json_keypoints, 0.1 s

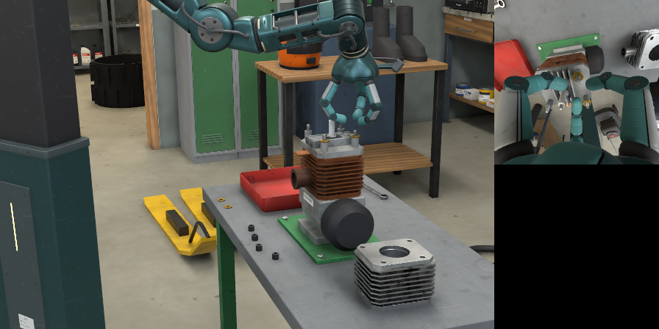R 360 -465 270, -1 1 -100, -98 -19 0, 32, tips 0 -24 136, 21 12 137, -21 12 136. Base. Camera -1030 -1163 664, 78 55 -30, 57 -82 -3
{"arm": {"points": [361.1, -466.4, 390.0, 385.8, -460.0, 269.9, 334.8, -470.0, 270.1], "thumb": [0.0, -24.3, 136.3], "index": [21.0, 12.1, 136.5], "middle": [-21.1, 12.2, 136.2]}, "base": [0.0, 0.0, 0.000]}

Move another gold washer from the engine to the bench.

{"arm": {"points": [360.5, -469.2, 371.9, 386.2, -464.5, 251.9, 335.2, -474.2, 251.8], "thumb": [0.0, -24.2, 136.3], "index": [21.1, 12.1, 136.5], "middle": [-20.9, 12.0, 136.1]}}
